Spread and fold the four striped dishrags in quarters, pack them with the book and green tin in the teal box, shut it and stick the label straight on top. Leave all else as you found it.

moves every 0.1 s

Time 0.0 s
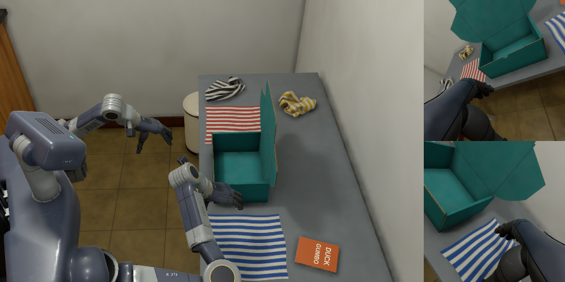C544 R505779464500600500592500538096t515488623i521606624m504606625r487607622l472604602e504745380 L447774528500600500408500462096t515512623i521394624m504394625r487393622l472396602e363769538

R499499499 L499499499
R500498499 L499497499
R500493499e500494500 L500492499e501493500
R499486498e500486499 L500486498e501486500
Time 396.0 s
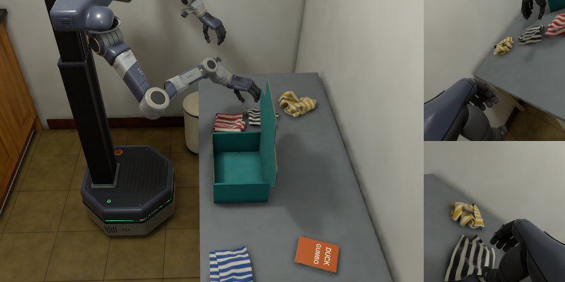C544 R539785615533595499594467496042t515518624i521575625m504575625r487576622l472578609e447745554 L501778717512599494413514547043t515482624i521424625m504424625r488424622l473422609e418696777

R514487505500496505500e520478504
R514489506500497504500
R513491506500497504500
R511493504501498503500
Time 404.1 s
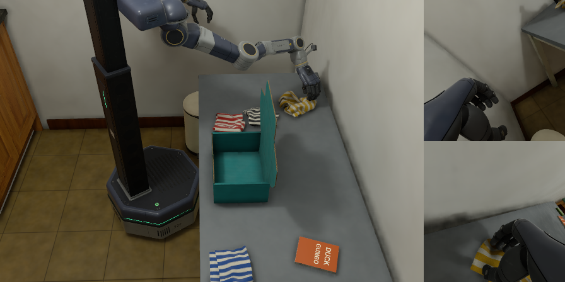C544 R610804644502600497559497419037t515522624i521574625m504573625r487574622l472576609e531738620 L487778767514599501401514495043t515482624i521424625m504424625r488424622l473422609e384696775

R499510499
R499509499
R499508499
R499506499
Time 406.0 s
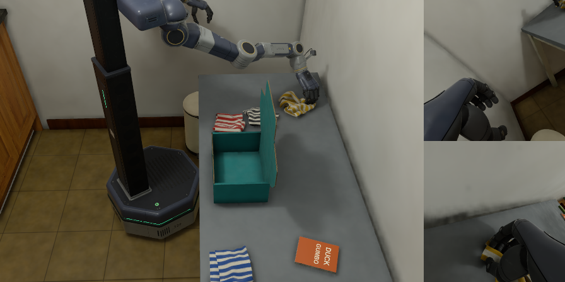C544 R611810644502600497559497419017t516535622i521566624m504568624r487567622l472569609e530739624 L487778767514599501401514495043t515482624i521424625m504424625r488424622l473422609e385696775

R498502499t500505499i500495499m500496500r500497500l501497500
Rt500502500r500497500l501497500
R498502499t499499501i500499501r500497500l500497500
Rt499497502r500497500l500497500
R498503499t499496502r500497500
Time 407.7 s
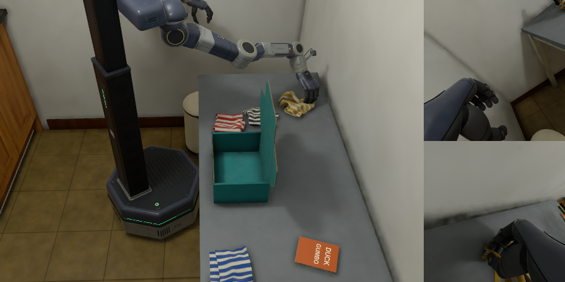C544 R611810644502600497559496419001t516543621i521559624m504559624r487558622l472560609e530739625 L487778767514599501401514495043t515482624i521424625m504424625r488424622l473422609e385696775

R498504499m500499500
Rr500499500
Ri500496499
Rt500504499r500499500
hold
Rt500505498m500498500
Rl500499500
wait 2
R498499499
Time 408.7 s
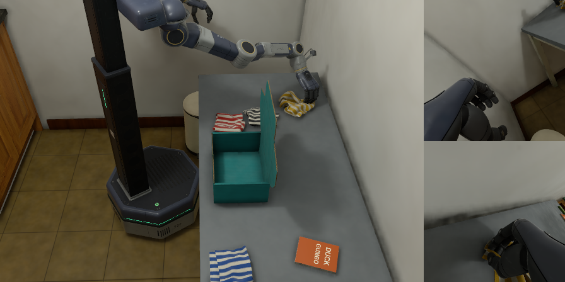C544 R611810644502600497559496419000t516543621i521558624m504558624r487557622l472558609e530739625 L487778767514599501401514495043t515482624i521424625m504424625r488424622l473422609e385696775

R497497500501499500500
R497493500r500499500
R497488500500498500500
R497484500
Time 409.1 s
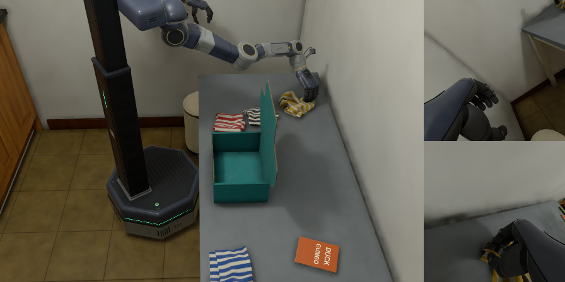C544 R610807644502600497560497420000t516543621i521559624m504558624r487556622l472558609e530739621 L487778767514599501401514495043t515482624i521424625m504424625r488424622l473422609e384696775

R497483501500497500500
R496481501500496500500
R496478502499496499500
R495476503499495499500i500495499
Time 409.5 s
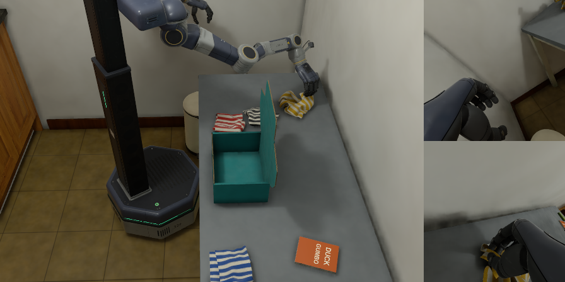C544 R609799645503600497564496424000t516544621i521559624m504558624r487556622l472558609e530739615 L487778767514599501401514495043t515482624i521424625m504424625r488424622l473422609e384696775

R495475504499494499500
R494475504499493499500
R493475505499491499500t500506498l500499500e502493487
R492475505499491499500e502492487
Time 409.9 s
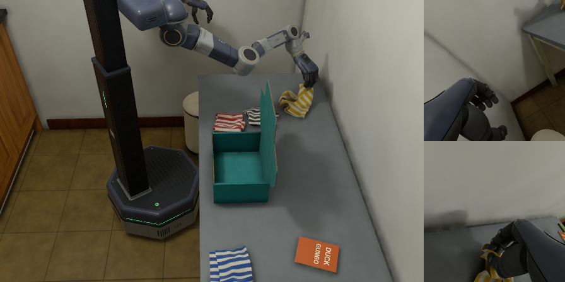C544 R607788647505600496572493431000t516543622i521558624m504558624r487556622l472558609e531737609 L487778767514599501401514495043t515482624i521424625m504424625r488424622l473422609e384696775

R492475506499490498500m500498499e502494488
R492475507499489498500
R491475508499489498500r500499500
R490476507499489498500
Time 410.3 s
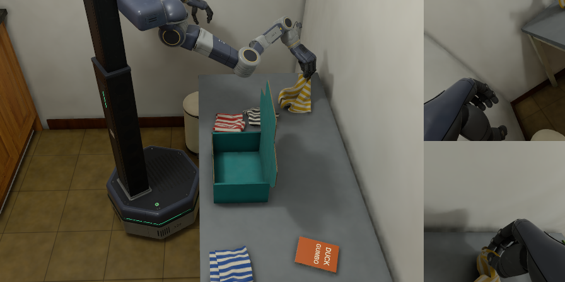C544 R603777651509599495582490444000t516544622i521558625m504558624r487555622l472557609e531734603 L487778767514599501401514495043t515482624i521424625m504424625r488424622l473422609e384696775

R490476507499489498500
R491476508499489498500
R490476508498488497500e501491491
R489477507498488497500e501490490
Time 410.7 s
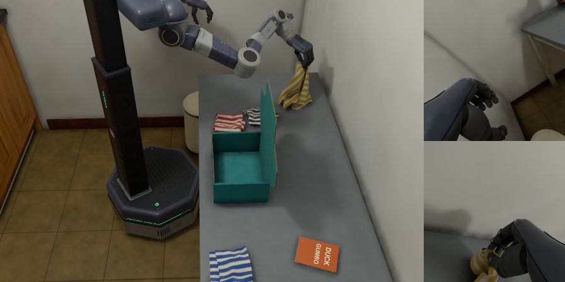C544 R599766655514599494590485460000t516544622i521558625m504558624r487555622l472557609e531732598 L487778767514599501401514495043t515482624i521424625m504424625r488424622l473422609e384696775

R490477507499489498500
R490477507500489498500
R489477507500489498500
R488477507499488497500
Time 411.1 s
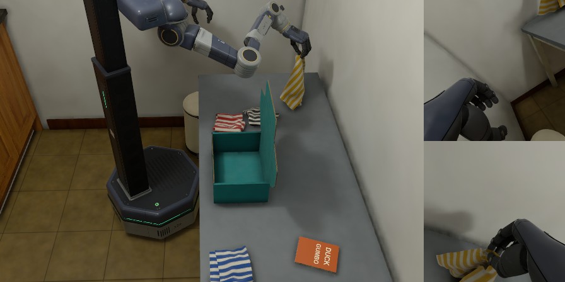C544 R595756658518598496595481476000t516544622i521558625m504558624r487555622l472557609e531728594 L487778767514599501401514495043t515482624i521424625m504424625r488424622l473422609e385696775

R488477507499488497500
R488478507500488497500e500491491
R487478508501488497500e500490491
R487478507500488497500
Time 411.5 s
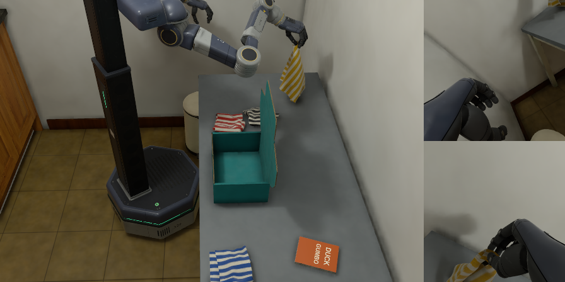C544 R590747662524597499597476494000t516544622i521558625m504558624r487555622l472557609e531725590 L487778767514599501401514495043t515482624i521424625m504424625r488424622l473422609e385696775

R486478507500488497500
R486479507501488497500
R486479507501488497500
R487480507501488497500
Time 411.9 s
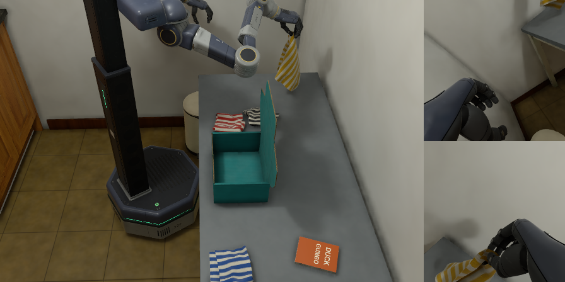C544 R584737666528596505595471513000t516544622i521558625m504558624r487555622l472557609e530723587 L487778767514599501401514495043t515482624i521424625m504424625r488424622l473422609e385696775

R487482506501489498500
R488483506501490498500e499493494
R489486505500491498500
R491488504500493498500
